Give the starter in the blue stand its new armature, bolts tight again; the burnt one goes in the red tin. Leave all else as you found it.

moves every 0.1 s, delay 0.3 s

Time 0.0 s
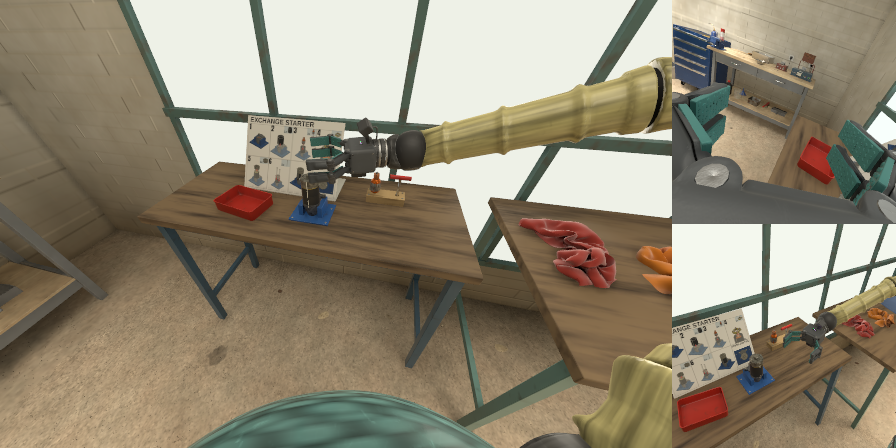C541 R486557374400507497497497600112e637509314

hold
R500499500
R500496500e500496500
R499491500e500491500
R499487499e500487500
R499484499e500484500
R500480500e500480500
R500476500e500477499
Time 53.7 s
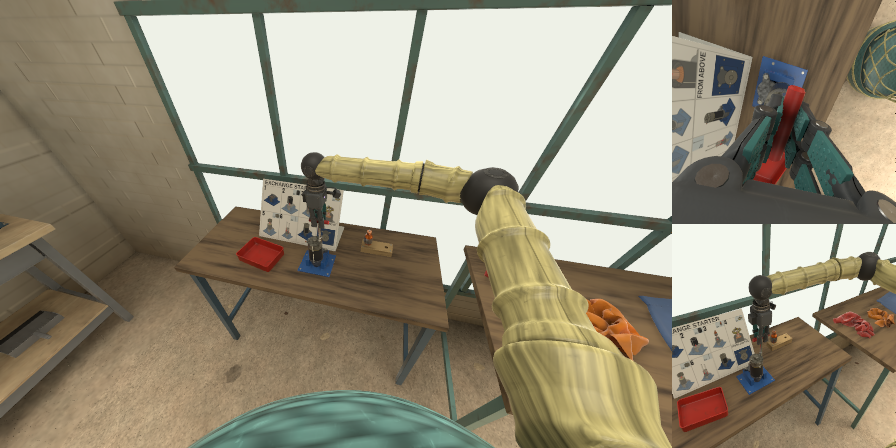C541 R484642418501600501487501401014e592576366

R500500499499448500500
R500500499499448500500e500502500
R500500499499449500500e500503500
R500500499499449500500e500503500
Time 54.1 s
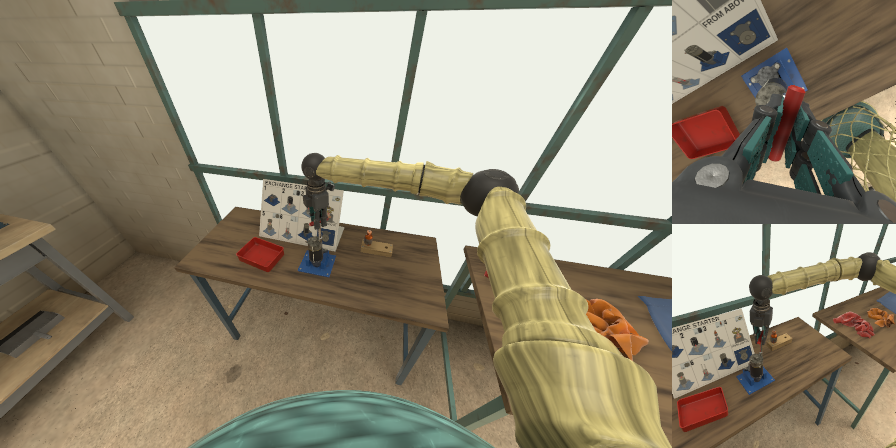C541 R484642418500600501560500420014e593577366

R500500500499449500500e500502500
R500500499499448500500e500503500
R500500500499448500500e501505500
R500500500499449500500
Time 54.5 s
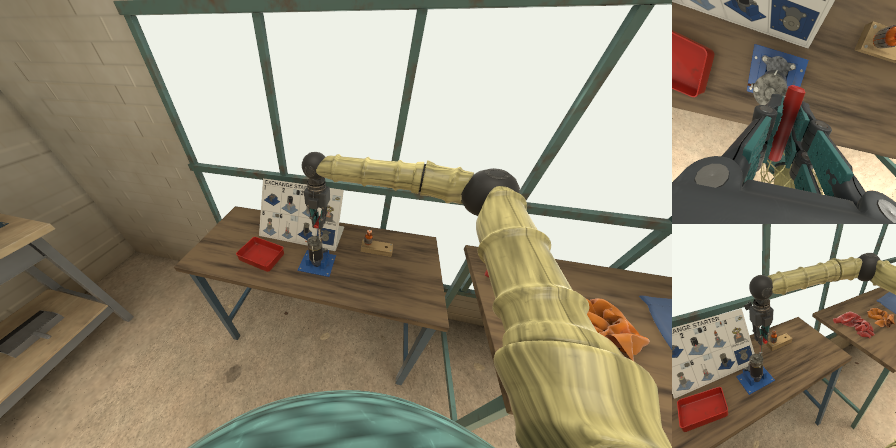C541 R484641418500600501599500484014e593576366

R500500500499449500500e500502500
R500500500500453500500
R500496500500473500500
R499491500500496500500
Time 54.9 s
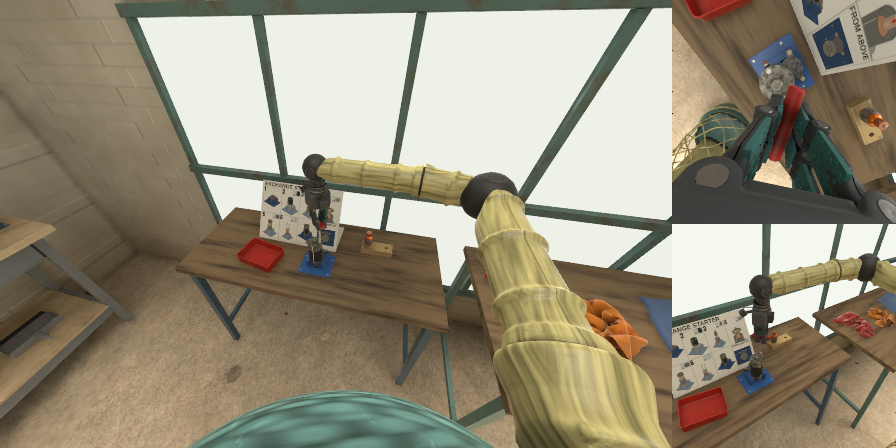C541 R485642418500600500581500558014e593578366

R496489501500510500500e496497501
R492491503500516500500e492498502
R485495507500518500500e485499504
R478497510500519500500e477499506
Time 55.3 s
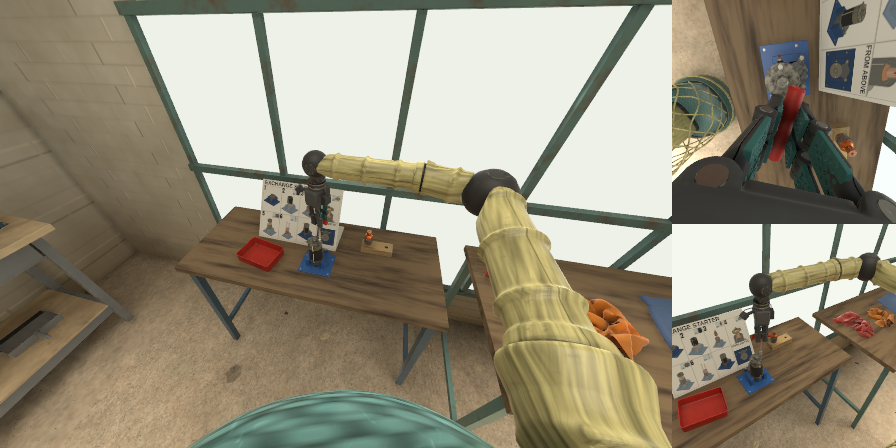C541 R484639418500600500561500579014e593576366

R478500509500518499500e475499506
R483500507501520499500e482501504
R491499503501531500500e491501502
R497500500501543501500e499499500
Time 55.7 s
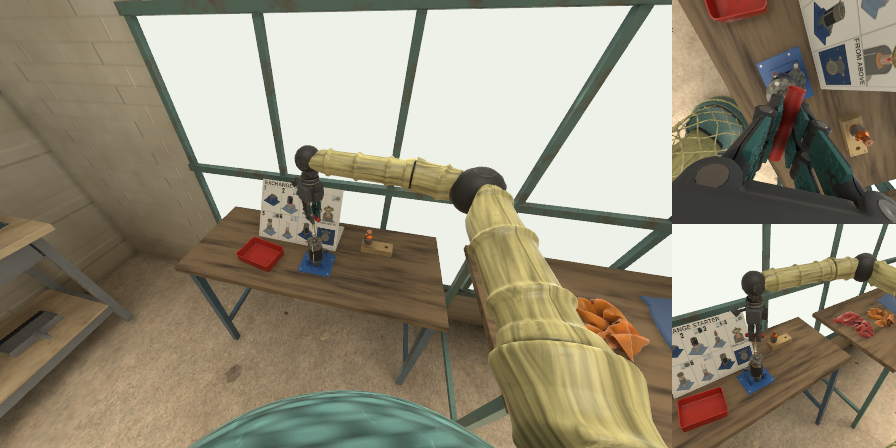C541 R477637422500600499580500560014e586576368

R500500499501550501500
R500499500500552500500e500497500
R499499499500552500500
R499501499500552500500e500500500
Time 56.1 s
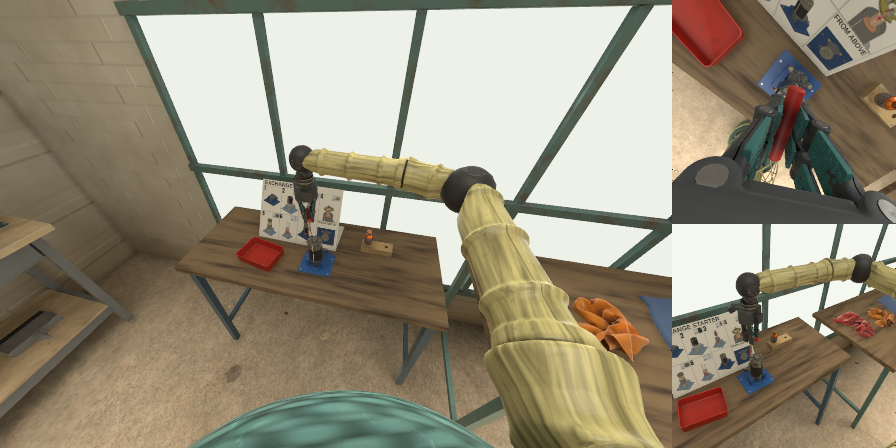C541 R474637423500600500599500512014e581576369

R500499500500552500500
R500500499500552500500e499498500
R499499500500552500500e499499500
R499500500500552500500e499498500
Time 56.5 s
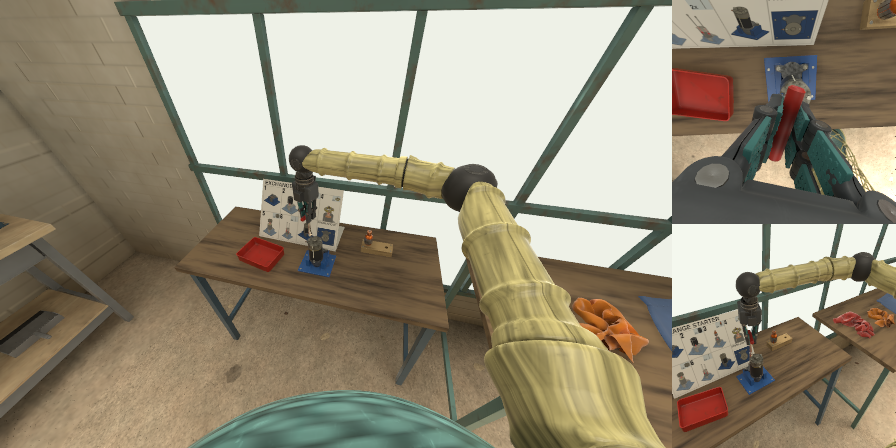C541 R474638423500600500578500438014e581575369

R499499500500552500500e499496500
R499500500500552500500e499498500
R499500500500552500500e499498500
R500499500500552500500e499496500
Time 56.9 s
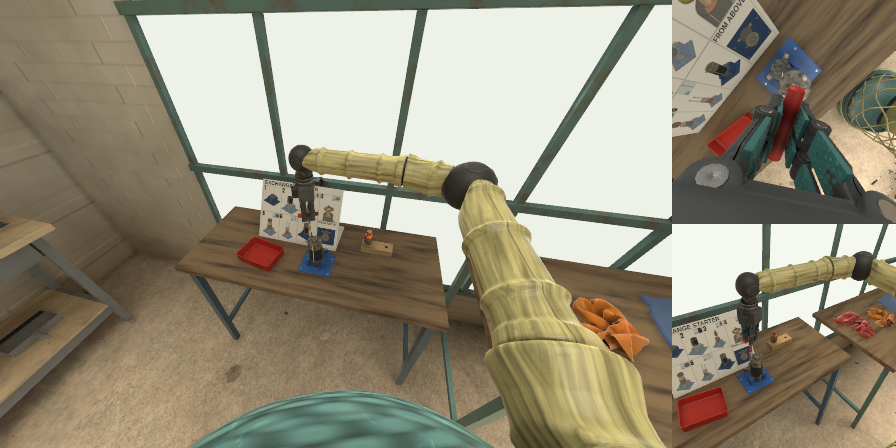C541 R473637423500600500511500401014e581573369

R500499500500552500500e499495500
R500499500500552500500e499496500
R500499500500552500500e500499500
R500500500500552500500
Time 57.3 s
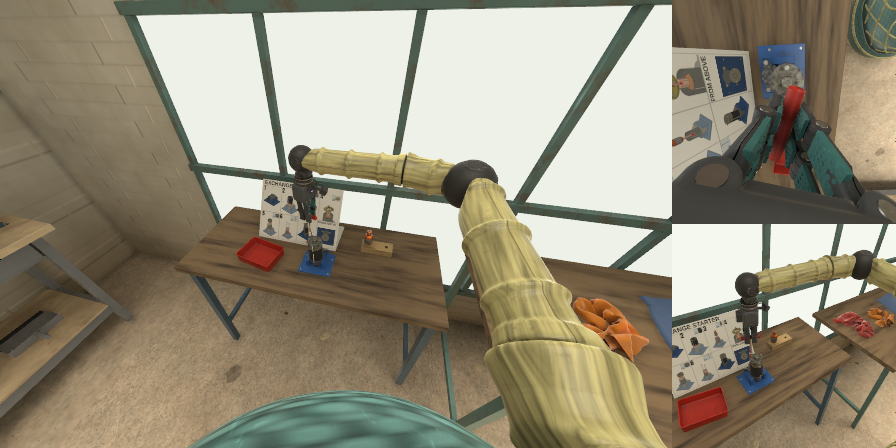C541 R473637423500600500438500422014e580572369

R500500501500552500500e499497500
R500499501500552500500
R500500500500552500500e499496500
R500499500501550500500e500498500
